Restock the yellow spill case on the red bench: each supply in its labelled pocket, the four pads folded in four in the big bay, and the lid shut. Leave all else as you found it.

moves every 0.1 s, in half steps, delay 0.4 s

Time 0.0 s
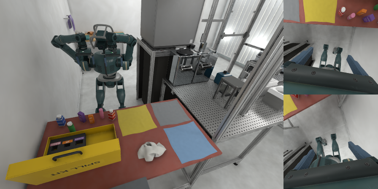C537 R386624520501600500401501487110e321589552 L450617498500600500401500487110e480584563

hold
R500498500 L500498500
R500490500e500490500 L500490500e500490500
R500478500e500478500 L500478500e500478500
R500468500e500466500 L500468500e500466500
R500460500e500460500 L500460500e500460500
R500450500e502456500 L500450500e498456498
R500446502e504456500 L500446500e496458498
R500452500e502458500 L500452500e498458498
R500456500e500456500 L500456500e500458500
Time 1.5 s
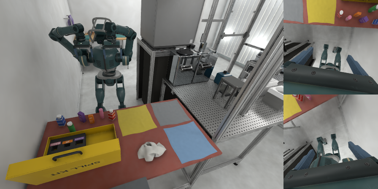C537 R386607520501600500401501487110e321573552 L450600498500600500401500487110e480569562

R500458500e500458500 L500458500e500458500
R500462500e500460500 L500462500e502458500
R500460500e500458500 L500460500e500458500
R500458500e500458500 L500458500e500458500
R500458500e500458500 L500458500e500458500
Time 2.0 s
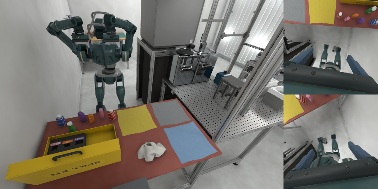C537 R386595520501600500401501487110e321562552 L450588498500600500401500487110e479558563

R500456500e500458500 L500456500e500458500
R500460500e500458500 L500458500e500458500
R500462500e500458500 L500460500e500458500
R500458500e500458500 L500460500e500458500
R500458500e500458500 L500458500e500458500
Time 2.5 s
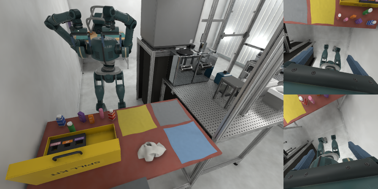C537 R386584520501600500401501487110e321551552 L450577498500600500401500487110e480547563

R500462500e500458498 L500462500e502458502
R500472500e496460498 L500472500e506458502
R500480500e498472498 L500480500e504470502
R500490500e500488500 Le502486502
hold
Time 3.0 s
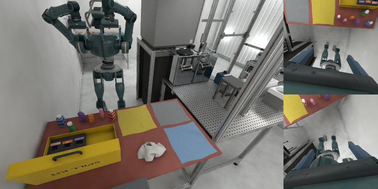C537 R386573520501600500401501487110e321539552 L450566498500600501401500487110e480535563

hold
hold
B505501501
B514502504
B525503507
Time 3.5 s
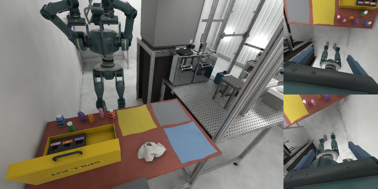C537 R386569520501600500401501487110e321534552 L450562498500600501401500487110e480529563

B536505511
B545507513
B553508515
B559509517
B565509519
B567510519
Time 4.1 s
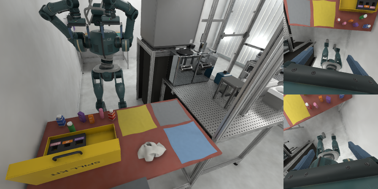C537 R390569511501600500401501485110e324534541 L454562490500600500401500485110e484529555

B569510520
B567511519
B565510519
B560509517
B554508516
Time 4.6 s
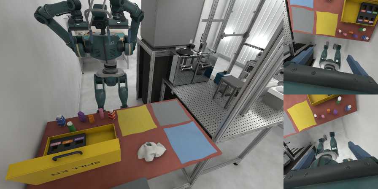C537 R406569479501600500402501479110e338534505 L471562462500600500402500479110e496529529

B547507514
B537505511
B527504508
B517502505
hold
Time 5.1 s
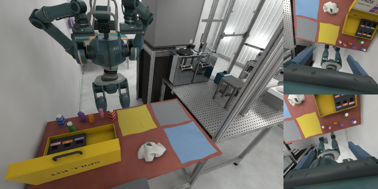C537 R424569446501600500404501472110e354534469 L490562434499600501404500472110e511529503

hold
hold
hold
hold
hold
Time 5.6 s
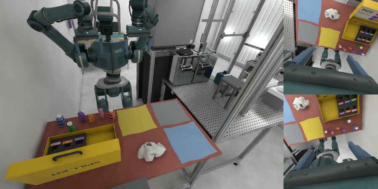C537 R432569434501600500405501470110e361534455 L498562424499600501405500470110e517529493

hold
hold
hold
R502504500
R506512502504500500500
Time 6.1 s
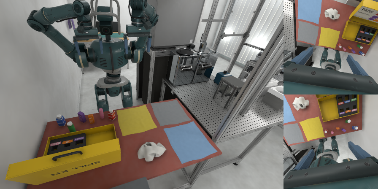C537 R432569435501600500405501470110e361534455 L498562424499600500405500470110e516529494

R514522505506502500500
R521534508510502499500e513498493
R525546512512504501500e517498493
R530556518516506501500e521500488
R534566521518508501500e525504484
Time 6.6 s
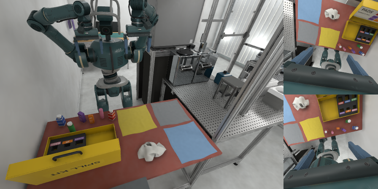C537 R432570435501600501405501470110e361534454 L498562425499600500405500470110e516529494

R536576527522510500500e529504482
R537586535526514500500e532506477
R538594543528518502500e534508475
R536600551532522503500e538512473
R535602557534528503500e540516471
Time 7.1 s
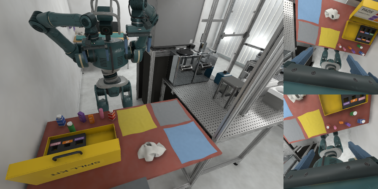C537 R439583439501599513403504475110e366534451 L498562425500600500405500470110e516529494

R533600562535536505500e540520469
R531598566535542507500e541524467
R533592566533548509500e541528467
R537588563533556511500e541534465
R545580557533564513500e539540463
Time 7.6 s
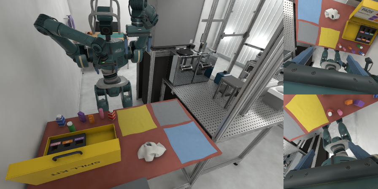C537 R449608451503592539400506494110e376537445 L498562424499600500405500470110e516529494

R554572546531572516500
R565564533531578516500
R576554518534584517500
R584546501536592519500
R589540483538598521500e515572459
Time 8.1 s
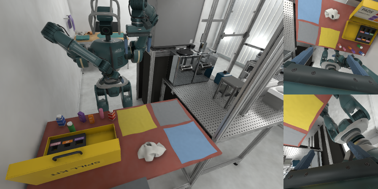C537 R459632467519577561409492540110e388545435 L498562425500600500405500470110e516530494

R589538465540602523500e509580459
R584536451546606522500
R574536442550608524500
R561540437554610526500
R547540438558610525500e500596480
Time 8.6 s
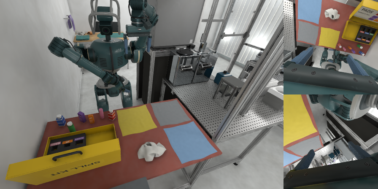C537 R479647471554565554465459584110e395560425 L498562425500600500405500470110e516529494

R534536443564610523500e493598483
R522528450568608521500e493600491
R515518459572608520500e492606497
R506506471574602518500e488606503
R494494480569590514500e485596509
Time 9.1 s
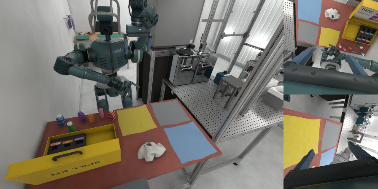C537 R496657457575563518551427545110e397583418 L498562425499600500405500470110e516529494

R483492487563580513500e481596516
R471494492555568512500e478594522
R459498493545558512500e474592528
R451504494535548511500e471586532
R445510494527542512500e469580537
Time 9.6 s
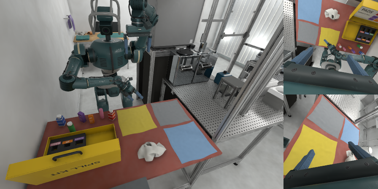C537 R499661448567574495557444440110e395609417 L498562424499600500405500470110e516529494

R441514491521538512500e469574541
R439514489517534513500e469568543
R435518489513532513500e467562543
R435520489511532513500e469554543
R435520491509530513500e469548543
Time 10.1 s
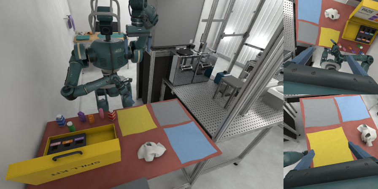C537 R487661446555583494519480404110e388633425 L498562424499600500405500470110e516529494

R435518491509528513500e471542542
R437518493509526513500e473536540
R441518495507524513500e477530536
R446516496507522511500e479526534
R450514498507520511500e480522530
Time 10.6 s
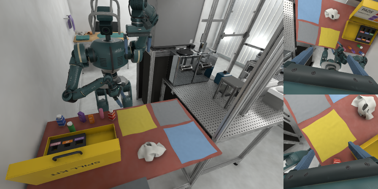C537 R470666443543590491491494401110e379648437 L498562424499600500405500470110e517529494

R456512500505518512500e484516525
R464510501503514510500e488512521
R470508500503512508500e489510517
R478506500502508506500e493510513
R486504501
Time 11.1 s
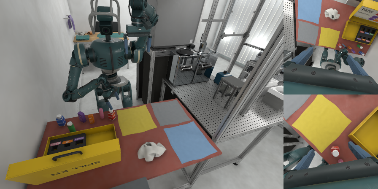C537 R454670442531595490470500405110e373656446 L498562425499600500405500470110e516529494

R494502500500502502500
hold
hold
R500506500500500500494
R498512500500500500481e486492495
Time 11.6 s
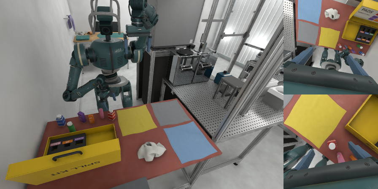C537 R447672442524597490461500408110e370658450 L498562424499600500405500470110e516529494

R498522500e475484488
R498528500500500500481e471482486
R496532500e474490498
R496534498500500500483e477500508
R496536500
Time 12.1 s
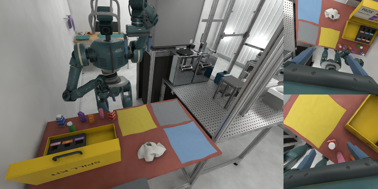C537 R447673442523597490460500408096e369658450 L498562425499600500405500470110e516529494

R496538500502500500495
R498540500
R500542500
R500542500
R500542500498500500497
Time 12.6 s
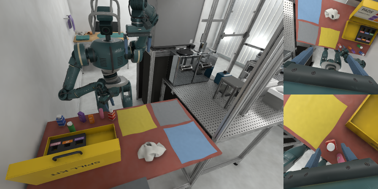C537 R446682442523597489460499408066e363656450 L498562425499600500405500470110e516529494

R500534498
R500522500
R500510500
hold
R500500500
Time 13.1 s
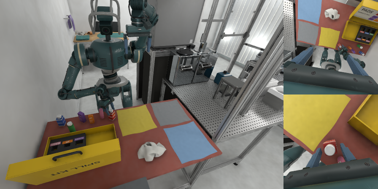C537 R446693442523597490460500408061e360657454 L498562425499600500405500470110e516529494

hold
R500500500500500498469
hold
hold
hold
hold
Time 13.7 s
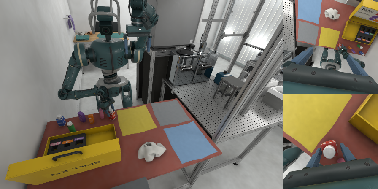C537 R446696442523597489460499408061e359658455 L498562424499600500405500470110e516529494

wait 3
R500492500
R500484500
R500476500
R500472500
R500462498
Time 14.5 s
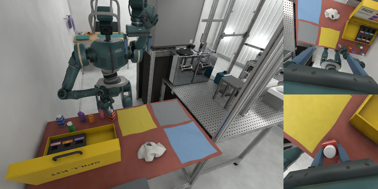C537 R446696442524596489460500408042e359658455 L498562424499600500405500470110e516529494

R500456496
R497448488
R494444478
R491442469
R489450461500502502500
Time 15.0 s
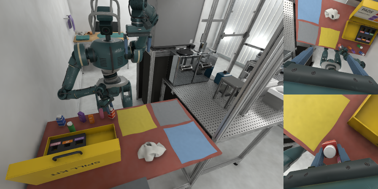C537 R446690442524596489460500408042e360657453 L498562424499600500405500470110e516529494

R484464449500510502500
R479480439500518500500
R477492436500522500500
R474496432500524500500
R474498430500524500500
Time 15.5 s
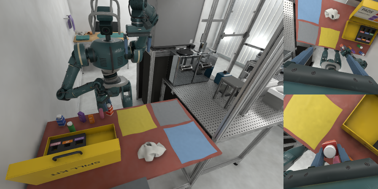C537 R444676436524597489460500408042e362653447 L498562424499600500405500470110e516529494

R474500432500524500500
R472500430498524500500
R472498430498524500500
R474498432498524500500
R474498432500524500500
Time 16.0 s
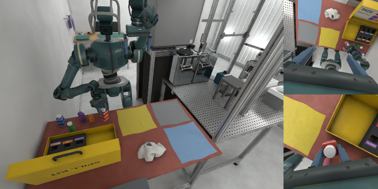C537 R438673419521597486443500418042e359649444 L498562424499600500405500470110e516529494

R472498430500524500500
R474498432500524500500
R474500432498524500500
R474498432498524500500
R472498432498524500500
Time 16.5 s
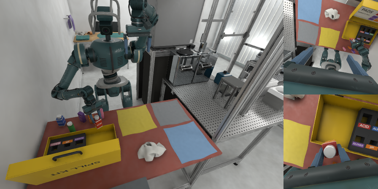C537 R430673401517597481427500432042e358646442 L498562424499600500405500470110e516529494

R472498432500524500500
R472498432500524500500
R474498432498524500500
R475502434498522500500
R475506434498518500500
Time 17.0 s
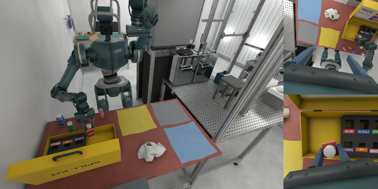C537 R423673383513597478413500450042e360643438 L498562424500600500405500470110e516529494

R475514438498512500500
R477520444
R484524455
R489524465
R492524479
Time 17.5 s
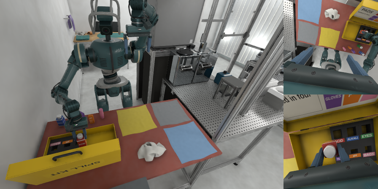C537 R416674365508597476405500468042e365640433 L498562424500600500405500470110e516529494

R495522488
R498518494
R498514498
R500510500
R500504500
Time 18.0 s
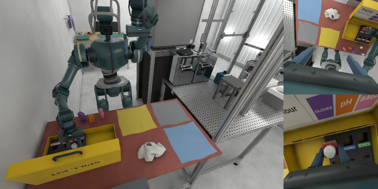C537 R412680354507597475404500470042e369638430 L498562424500600500405500470110e516529494

hold
hold
R500504500
R498508500502500500500
R496514500
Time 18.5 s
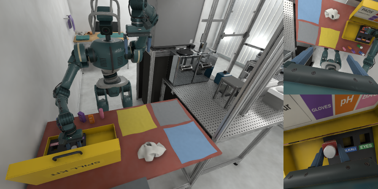C537 R412683353507597475404500470042e370638431 L498562424499600500405500470110e516529494

R496514498
R498514498
R498512498
hold
hold
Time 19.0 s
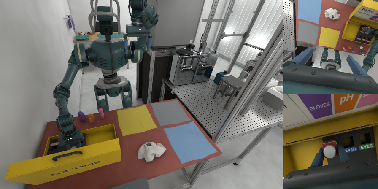C537 R411686353507597476404500470042e370639431 L498562424499600500405500470110e516529494

hold
R500500500
R500494500
R498492504
R498494506
R498500506
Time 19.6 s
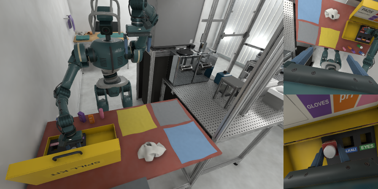C537 R411687353507597476404500471042e370639431 L498562425499600500405500470110e516529494

R498502502
R500506500
R500508500
R500508500
R500508500
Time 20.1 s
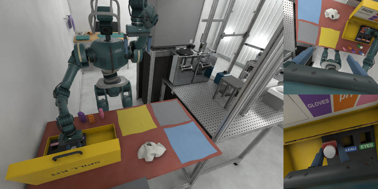C537 R411686354507597476405500470042e369639432 L498562425499600500405500470110e516529494

R500508500
R500508500
hold
hold
hold
